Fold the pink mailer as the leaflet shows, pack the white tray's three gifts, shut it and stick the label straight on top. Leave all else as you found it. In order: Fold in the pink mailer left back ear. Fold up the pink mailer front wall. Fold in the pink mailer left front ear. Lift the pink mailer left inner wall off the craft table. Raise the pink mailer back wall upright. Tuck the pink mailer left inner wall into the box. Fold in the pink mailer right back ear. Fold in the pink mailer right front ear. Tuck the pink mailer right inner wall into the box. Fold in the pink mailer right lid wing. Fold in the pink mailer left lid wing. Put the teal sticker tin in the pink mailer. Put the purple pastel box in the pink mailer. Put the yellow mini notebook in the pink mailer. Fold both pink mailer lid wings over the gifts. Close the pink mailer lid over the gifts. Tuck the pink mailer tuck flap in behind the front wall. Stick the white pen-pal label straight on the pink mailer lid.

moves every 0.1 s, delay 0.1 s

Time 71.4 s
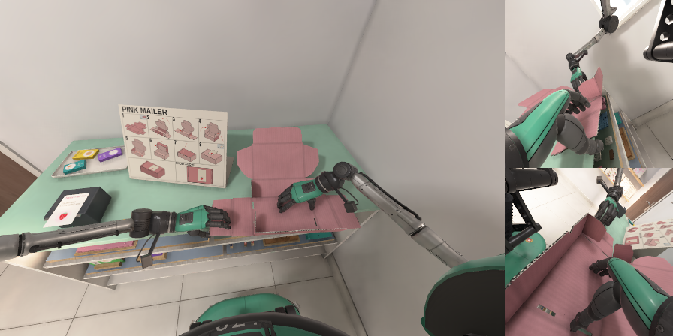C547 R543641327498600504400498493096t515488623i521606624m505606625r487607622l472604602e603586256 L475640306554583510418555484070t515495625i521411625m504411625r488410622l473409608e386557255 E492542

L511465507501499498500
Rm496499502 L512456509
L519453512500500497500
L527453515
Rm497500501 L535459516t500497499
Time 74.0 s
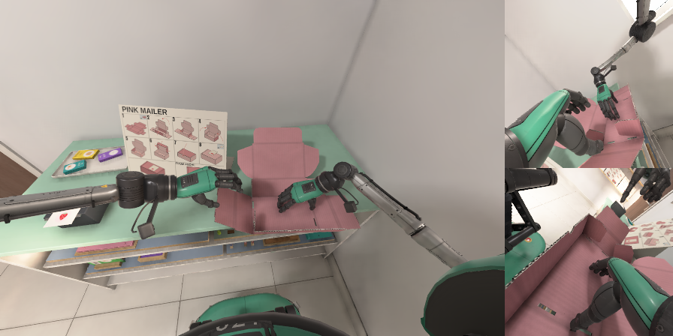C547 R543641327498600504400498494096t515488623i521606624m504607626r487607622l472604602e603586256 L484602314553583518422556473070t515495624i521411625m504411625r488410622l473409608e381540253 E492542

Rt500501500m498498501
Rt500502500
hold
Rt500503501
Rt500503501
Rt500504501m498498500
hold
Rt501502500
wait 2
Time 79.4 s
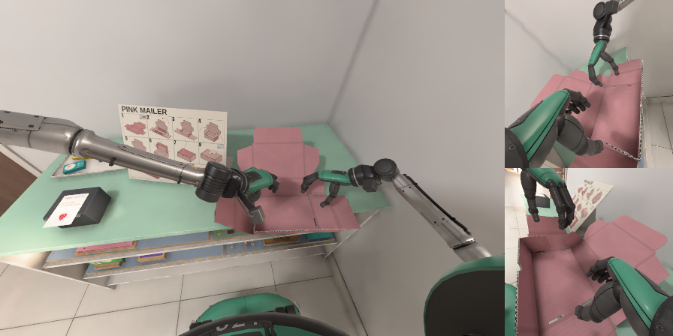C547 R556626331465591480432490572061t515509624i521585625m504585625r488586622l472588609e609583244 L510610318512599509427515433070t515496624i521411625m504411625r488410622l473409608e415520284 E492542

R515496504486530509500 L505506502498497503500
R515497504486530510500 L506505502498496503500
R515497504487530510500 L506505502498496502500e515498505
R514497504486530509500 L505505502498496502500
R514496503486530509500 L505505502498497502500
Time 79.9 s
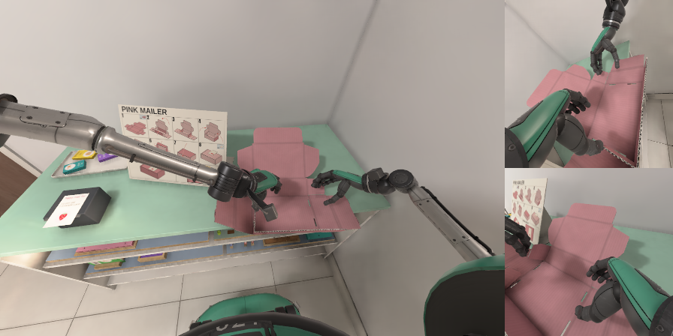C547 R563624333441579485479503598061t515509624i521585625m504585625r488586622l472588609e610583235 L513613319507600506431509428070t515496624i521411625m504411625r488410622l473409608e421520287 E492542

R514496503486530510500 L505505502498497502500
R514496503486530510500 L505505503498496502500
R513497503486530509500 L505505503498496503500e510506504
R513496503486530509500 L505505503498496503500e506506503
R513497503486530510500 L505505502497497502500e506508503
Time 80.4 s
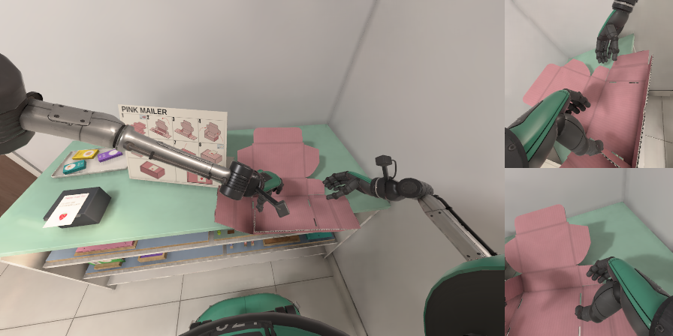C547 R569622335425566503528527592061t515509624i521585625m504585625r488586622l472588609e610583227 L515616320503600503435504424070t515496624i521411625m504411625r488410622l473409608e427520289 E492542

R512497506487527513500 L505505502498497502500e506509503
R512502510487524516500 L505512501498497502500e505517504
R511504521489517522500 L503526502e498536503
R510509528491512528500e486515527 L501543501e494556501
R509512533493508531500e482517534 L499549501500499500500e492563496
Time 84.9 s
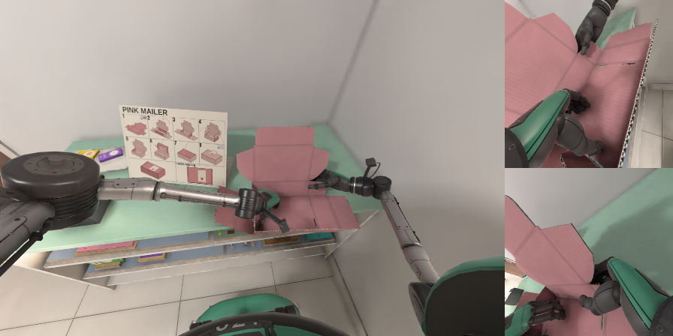C547 R557630347406529481489526596021t515529624i521565625m504564625r488565621l472567609e589598252 L517640322500600501439501421070t515496624i521411625m504411625r488410622l473409608e426555287 E492542

R499503498515494492500 Lm500491500
R500502497516497495500 Lt502497500
R501502496518499497500i499497500 Lm500491501
R500502496519500500500
R500502496519500501500
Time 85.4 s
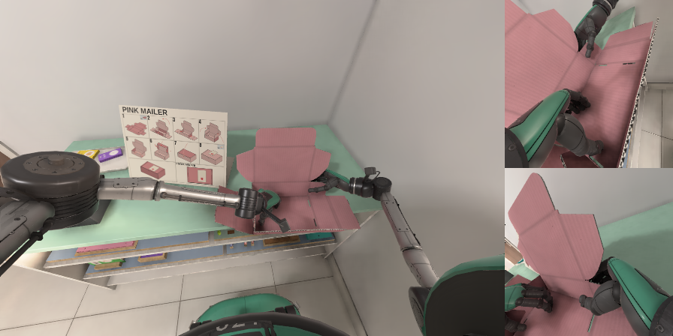C547 R557632346412546484483501598021t515529624i521565625m504564625r488565621l472567609e588599249 L517640322500600500439500421071t515496624i521411625m504409625r488410622l473409608e426555287 E492542

R500501496519500501500 Lt501497501m499494502
R501502496518500501500
R500502496517500501500
R500502498511500501500i501497499 Lm499494501
hold
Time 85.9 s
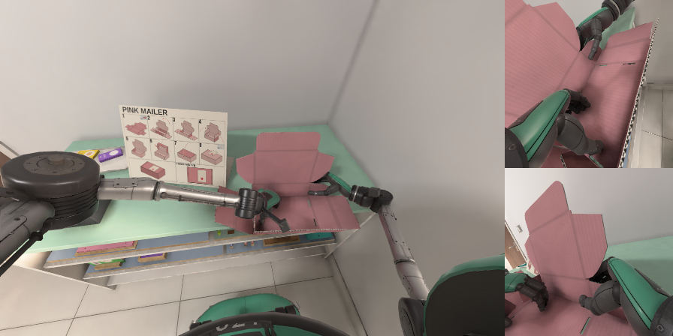C547 R557632344412547499483469594021t515529624i520565626m504564625r488565621l472567609e582602245 L517640322500600500439501421071t515496625i521411625m504410625r488410622l473409608e426555287 E492542

R500501501501499500500
Lm500495501
R501500501500500500500
Rt501514499i500499500
Ri500493500
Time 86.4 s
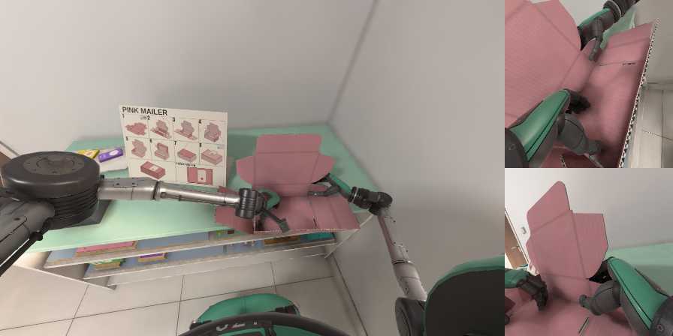C547 R557632344412547501482465592020t515529624i521564625m504564625r488565621l472567609e581602245 L517640322500600500439501421071t515496625i521411625m504410625r488410622l473409608e426555287 E492542

Lt501497500
Li500502500m500499500
Lt500493500i500504501m500502500
R500501500t500503499 Lt500491500i500505501m500503500
Rt500505498 Lt500492500i500502500
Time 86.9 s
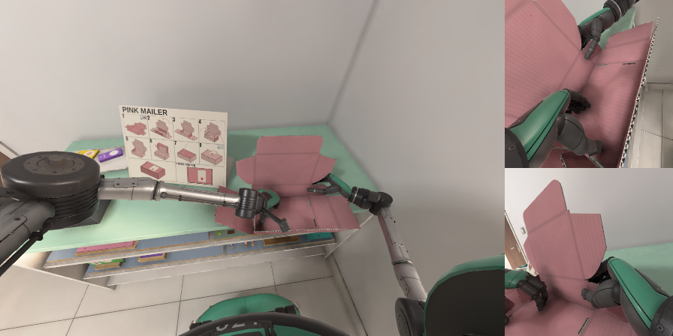C547 R557632344412547501483465592006t516541624i522561626m504564625r488565621l472567609e581602245 L517640322500600500439500421070t515496624i521412625m504410625r488410622l473409608e426555287 E492542

Rt499506497 Lt500495500i500501500m500502500
Rt499506497 Lt500497500i501500500m500501500
Rt498507497 Lt500498500i500499500
Rt498507497 Lt500499500
hold
hold
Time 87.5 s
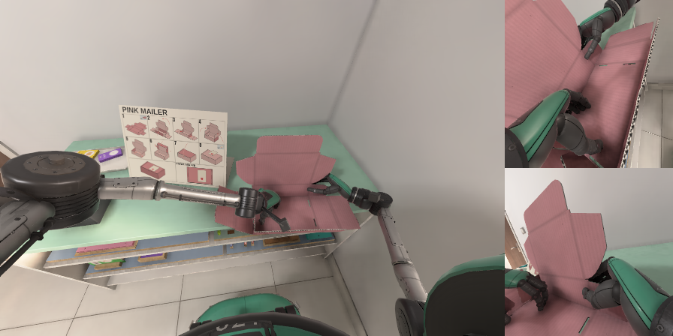C547 R557632344412547501483465592004t516544622i522562627m504564625r488565621l472567609e581602245 L517640322500600500439500421068t515494624i521413625m504411625r488410622l473409608e426555287 E492542

L499483499t500500501i500498500
L498459500
L499441501501501500500t500502500m500499500e487463504
L494442498502504498500i500499500m500499500e481463500
L481452493506511492500e459472487
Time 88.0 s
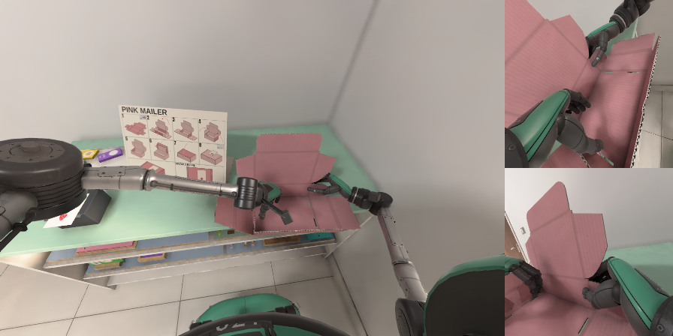C547 R557632343412547501483465592004t516544622i522562627m504564625r488565621l472567609e581602244 L517627321500600500439500421068t515495625i521411625m504411625r488410622l473409608e423547288 E492542

L466463488510519487500
L456470484513523483500
L453474484514525482500
L451482486513523482500
L448490489511521482500
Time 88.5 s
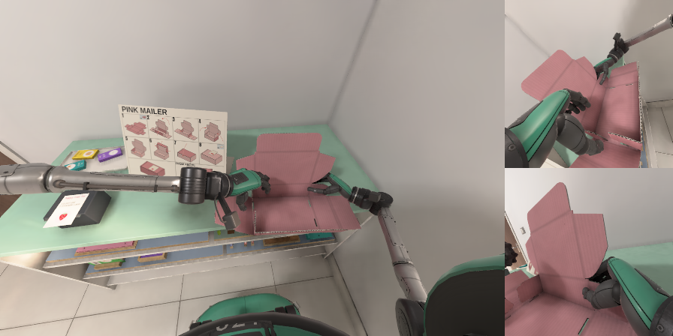C547 R557632343412547501483465592004t516544622i522563627m504564625r488565621l472567609e581602245 L502608317524596514421527445070t515496625i521411625m504411625r488410622l473409608e396538273 E492542

L444501493509518483500e474482465
L440508498507516483500e483492474
L438515498505515484500e486508477
L441515499504514486500e490520481
L461512497502510492500e494518488
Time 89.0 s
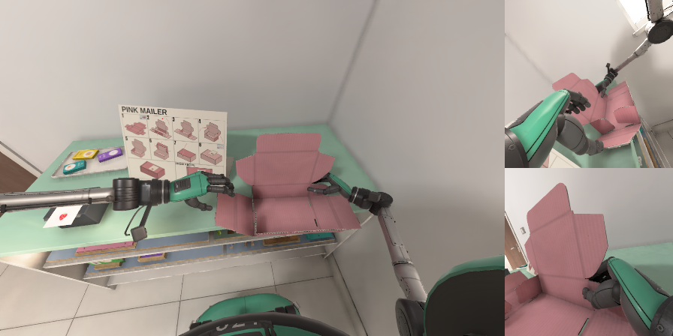C547 R557632343412547501483465592004t516544622i522562627m504564625r488565621l472567609e581602245 L475608314555581517422558476070t515496625i521411625m504411625r488410622l473409608e382534255 E492542

L483505498500505497500
hold
L500499500499500500500
L500500500
L495511496499500502500
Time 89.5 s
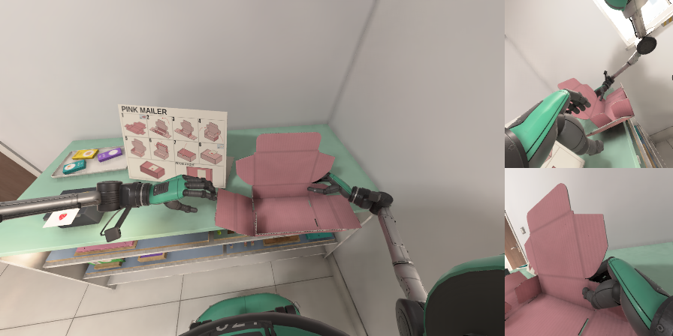C547 R557632343412547501483465592004t516544622i522563627m504564625r488565621l472567609e581602244 L465610313563577513425564484070t515496625i521411625m504411625r488410622l473409608e380538252 E492542

L486530490499499507500e497513491
L484544485498499510500e497518489
L489546485498498510500
L505532489498498506500
L524510493499498501500
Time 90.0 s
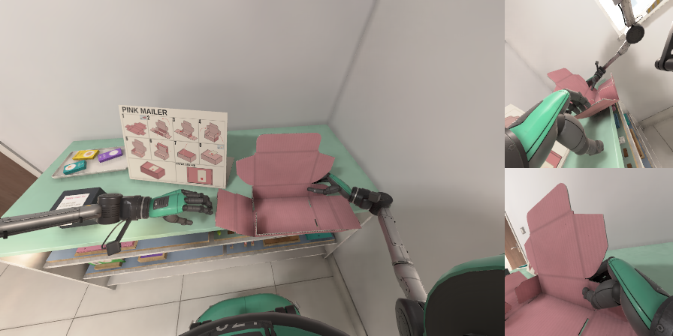C547 R557632344412547501483465592004t516544622i522563627m504564625r488565621l472567609e581602245 L460625309554583512419555481070t515496625i521411625m504411625r488410622l473409608e380544249 E492542

L538489495500494495500
L541479494500487490500
L541480492498483487500
L541485492496485486500m500500501
L538489495495490486500
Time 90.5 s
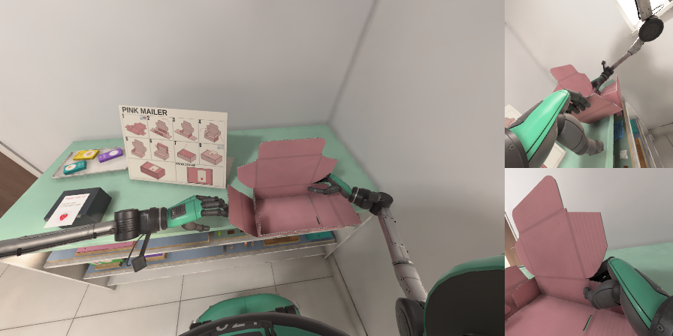C547 R557632344412547501483465592003t515545622i522563627m504564625r488565621l472567609e581602245 L477622306560578520429563468071t515496625i521411625m504410625r488410622l473409608e380552246 E492542

L533494498496494487500
L524496499497497490500
L512498499
hold
L500500500
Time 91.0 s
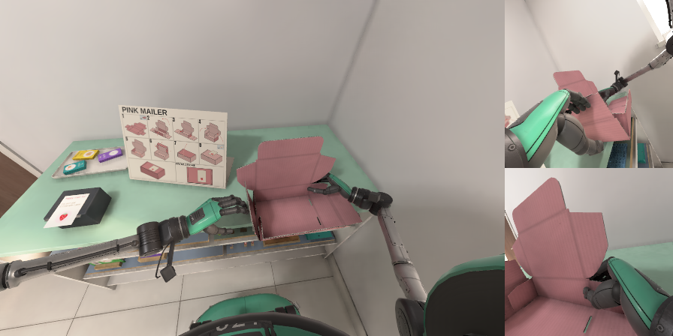C547 R557632343412547501483465592003t515545622i522563627m504564625r488565621l472567609e581602245 L491619304571567521445572457070t515496625i521411626m504410626r488410622l473409608e383563244 E492542

hold
Lt500503500i500495500m500497500r500496500l500497499
R500501498503500500500 Lt500505500i501492500m500495500r500495500l500496498
R500502497507500499500
R500502496509500499500 Li500495499
R500503495509499499500
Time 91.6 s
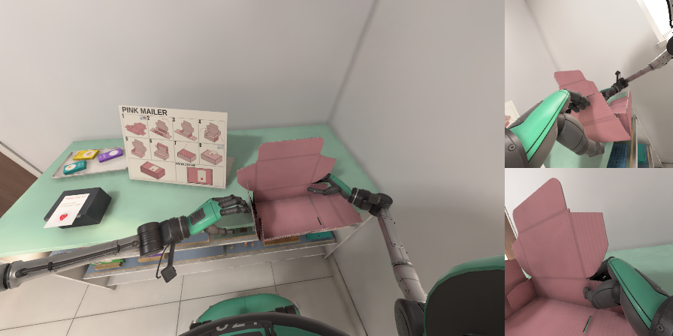C547 R557633343412547503483462591003t515546622i522563627m504564625r488565621l472567609e580603244 L491619304571567521445572457080t515500625i521405626m504406626r488406622l473407608e383563244 E492542

R500505496
R500506498503500499500 L501500500
L506500498500498500500
L512500495500496500500
Rt495493503 L516500492500494500500i501500500
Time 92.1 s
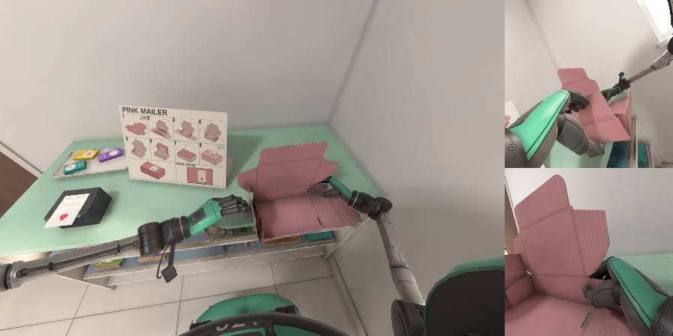C547 R557634342412548507482454587001t517548621i522564627m504564625r488565621l472567609e579603244 L492619304571567522445572457082t515501625i521403625m504406626r488405622l473408608e383564244 E492542

Rt493488505 L517501493500494500500i501501500
Rt493487504 L517501493500494500500
L516500494500494501500i500501501
Rt499502499 L516500495499494501500
Rt502512496 L517501498499495502500i499501501
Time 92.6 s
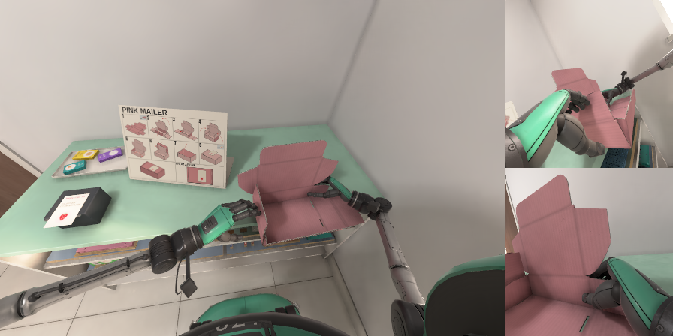C547 R557635342413548507482454587013t510534626i522559626m504564625r488565621l472567609e579603244 L500619301568567529450572452081t515501625i522405625m504406626r488405622l473408608e387576235 E492542

L517502499497496503500i499501500
Rt503510497 L517504500496496504500e537539463
Rt504511496 L516505501494496506500i500500499e544539461
Rt504513495 L514506500494496506500
Rt504514495 L508504501495497505500
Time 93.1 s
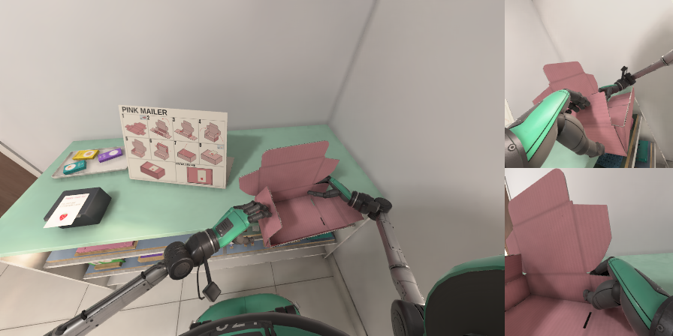C547 R557634342413548507482454587005t513542623i522561626m504564625r488565621l472567609e579603244 L508620301562573529450566444080t515501625i521406626m504406626r488405622l473408608e402593219 E492542

L504503501498498502500
hold
hold
hold
hold
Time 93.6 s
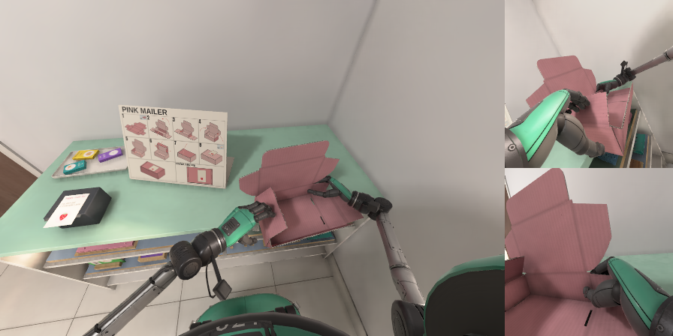C547 R557634342413548507481454587002t515547622i522563627m504564625r488565621l472567609e579603244 L510621301558576529449562440081t515501625i521405625m504406626r488405622l473408608e409598214 E492542

hold
R499500500
hold
Li500501501
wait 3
Rt499494502i499491499m500492501
Rt498491503
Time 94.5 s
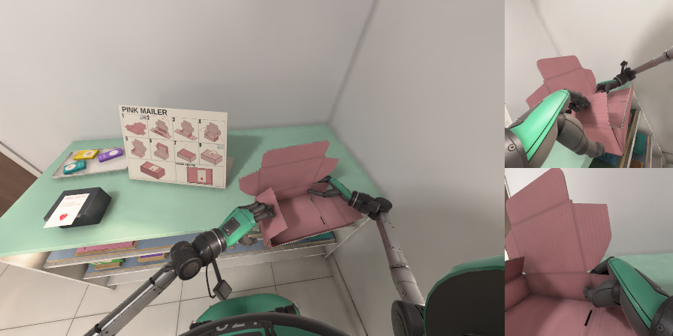C547 R557634342413548507482454587002t515546622i522563627m504564625r488565621l472567609e579603244 L510621301558576529449562440080t515501625i521406626m504406626r488405622l473408608e409598214 E492542

Rt498489502m500492499
R500500499m500496499
Rt500501499i500495499 Li500501500
Rt501506499i500495499
Rt501508499i500495499
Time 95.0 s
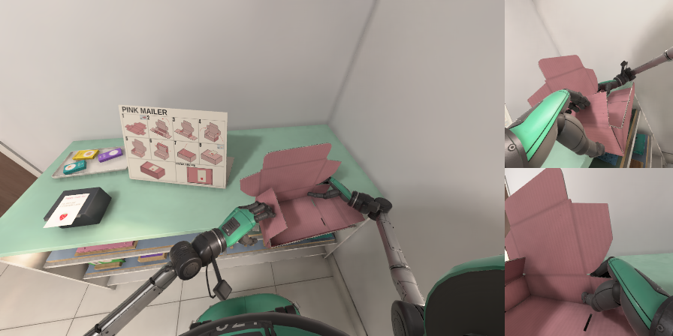C547 R557634342413548507482454587004t513536624i521556626m504554625r488565621l472567609e579603244 L510621301559576529449562440081t515501625i521406626m504406626r488405622l473408608e409598214 E492542

Rt502513497i499494498
Rt503518495i499493498 Li500500499
Rt504522492
Rt504524490
Rt503520491
Rt502518491
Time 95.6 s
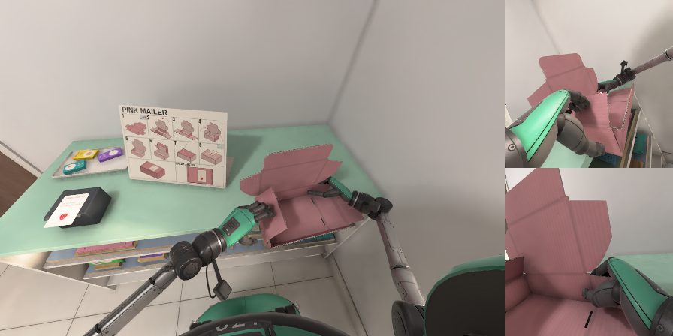C547 R557634342413548507481454587000t515543624i521559627m504555626r488565621l472567609e579603244 L510621301558576529449562440080t515501625i521406625m504406626r488405622l473408608e409598214 E492542

hold
R499501502501501501500 L498500503500501500500t500505500i500494501m500495500r500494500l499494497
R498501505501503501500 L494501510500503500500t500508500i500493501m500492500r500492500l499491496
R496502507500505500500 L490501515500505500500i500494500l499491496
R496502508500506500500 L488501518499506500500i500495499
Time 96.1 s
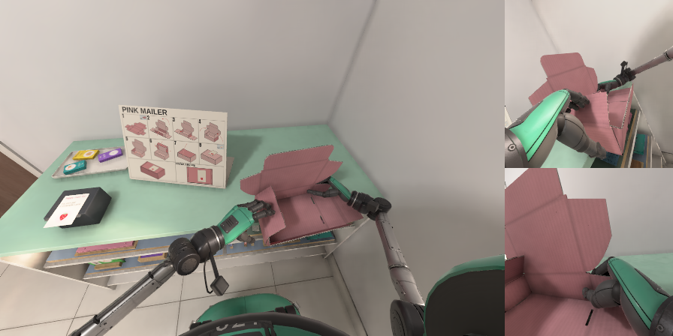C547 R557634343413548509484454587000t516544623i521559627m504555626r488565621l472567609e578603244 L509621303559576527448562442094t515508624i521400626m504399626r488399622l473403606e407597218 E492542

R496503507500506500500 L488501517499506500500i500496499
R496502507501506501500 L488501517500506500500i500497499e477472540
R496502507501506500500 L487502517500505501500i500501500
R496502507501506500500 L487502518499505501500i500502501
R497503506501505500500t497499500 L491502513499504500500
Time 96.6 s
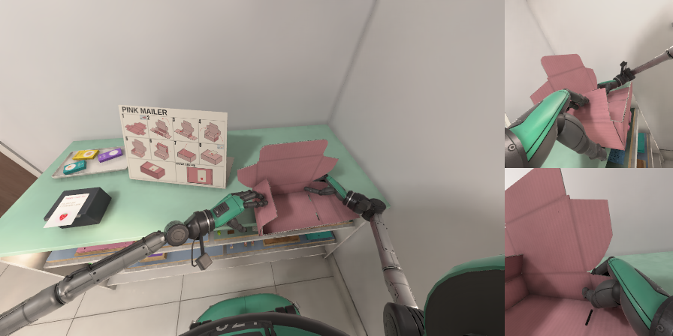C547 R555635347414548517492455589000t516544623i521559627m504555626r488565621l472567609e575604243 L503622311561576521442561447096t515509624i521398625m504397625r488398622l472398604e395585236 E492542

L496501507
Rt496500500
Rt496504499 L500499500
Rt497508498 Li500501500
Rt497512496 L501500500499500501500t500502500i500499500m500498500r500497500l500498499
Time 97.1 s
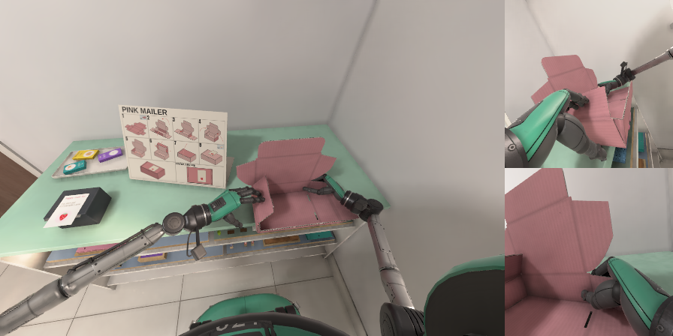C547 R555636348414548519494454589001t515539624i521556627m504554626r488565621l472567609e574605243 L501622314562576519441561448096t515509624i521397625m504397626r488398622l472398604e396586237 E492542

L502498499497500504500
L503495498494500507500e489478523
L503493498492499509500e493485518
L504494498491499509500e503501505
Rt497506498 L504494498492498509500i501499500e508509501
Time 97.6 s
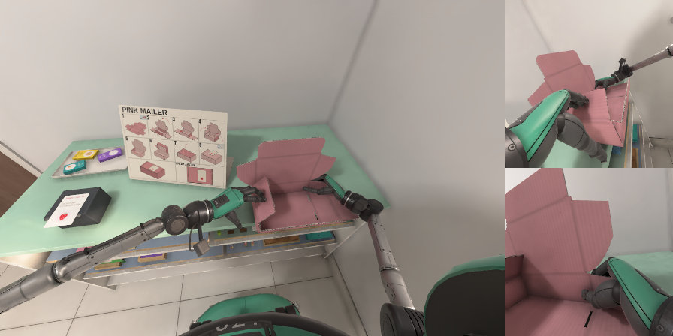C547 R555636348414548519494455589000t515540624i521557627m504554626r488565621l472567609e574605243 L502621313554583513436551443096t515511623i521396625m504396625r488395622l472397603e393579243 E492542

Rt497508496 L506493495490494510500e515518494
Rt497511495 L508492492487486512500e523527490
Rt497514494 L510493490487477510500
Rt497517493 L510497490491472504500
Rt497519492 L511502490498471496500
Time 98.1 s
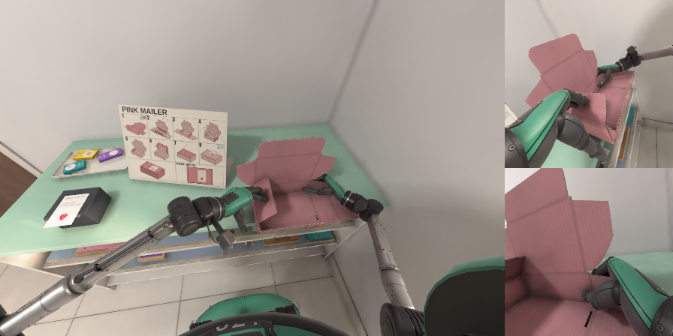C547 R555636348414548519494454589000t515540624i521557627m504554626r488565621l472567609e574605243 L504617309539592507445529422096t515511623i521396625m504395625r488395622l472397603e401589240 E492542

L511507491506472490500
L512510493512473488500
L512513494516475488500i500499500
L511512495515480491500
R499500500
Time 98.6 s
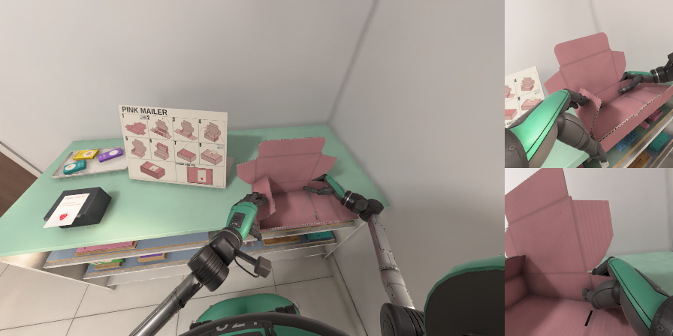C547 R555636348414548519494455589000t515542623i521558627m504554626r488565621l472567609e574605243 L510620308545580540491548413096t515510624i521396625m504395625r488395622l472396603e422603212 E492542

L502504499
hold
Li501502501
hold
L501501499500500501500t500498501i500506502m500502500r500502500l500502501
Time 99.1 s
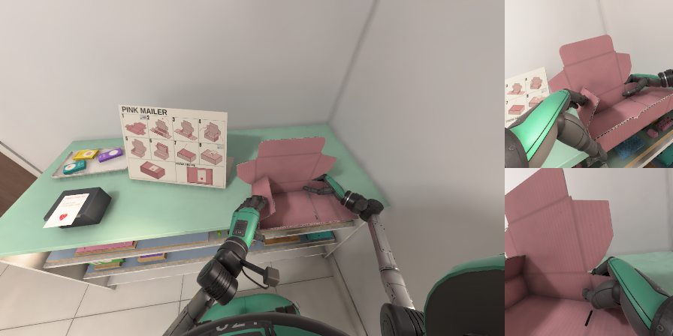C547 R555636348414548519494455589000t515542623i521558627m504554626r488565621l472567609e574605243 L511621307544577546497552415096t515510624i521394624m504395625r488395622l472396603e431604202 E492542

L501502502503500502500t500492501i500511502m500507500r500507500l500506503
L500503504506500504500t500489501i500512501m500511500r500511500l500508504
L500504505507500506500t500488500i500512500m500512500r500511500
L501503505507500506500i500512500m500512500r500511500l500506503
L501502505505499506500t500501499i500514501m500510500r500510500l500509503
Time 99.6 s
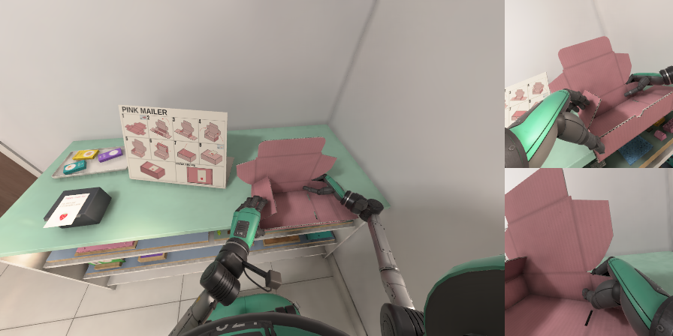C547 R555636348414548519494455589000t515542623i521558627m504554626r488565621l472567609e574605243 L511622309540576552494559419077t515498627i521404625m504408625r488407622l472405607e434604200 E492542

L501501504503499505500t500498501i500507501m499500500r500502500l500504502
L501501503502499505500t500481502i500512501m500501499
L501501503503499505500t501464500i500517500m500504499
L501501503503499506500t501471499i500515500m500505499
L502501503502499508500t501484496i500512499m500506500r500503500l500501500
